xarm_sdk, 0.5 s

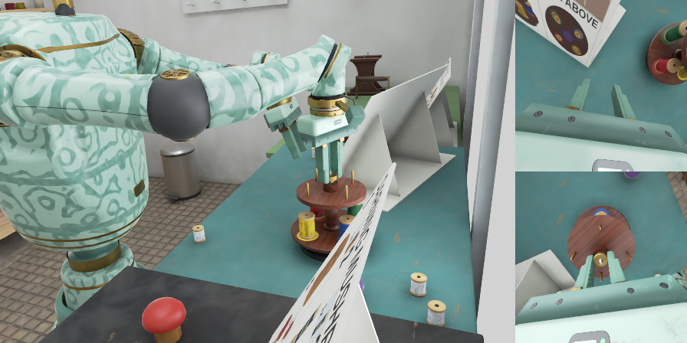R 584 -98 157, 0 1 -100, -73 -68 -1, 24. L 521 120 132, 32 -9 -94, -26 -97 0, 40. Base. Camera 554 -850 472, -13 92 -37, 99 11 -9
right.set_servo_cartesian([584.1, -98.4, 157.3, -179.4, 0.3, -47.2])
right.set_gripper_position(183)
left.set_servo_cartesian([520.7, 120.5, 131.5, 179.9, -19.4, -14.9])
left.set_gripper_position(309)
base.move(0.0, 0.0, 0.0)

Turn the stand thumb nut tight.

right.set_servo_cartesian([584.0, -98.4, 156.5, -180.4, 0.4, -114.9])
right.set_gripper_position(155)
left.set_servo_cartesian([520.7, 120.2, 131.6, 179.9, -19.4, -14.9])
base.move(0.1, -0.1, 0.0)
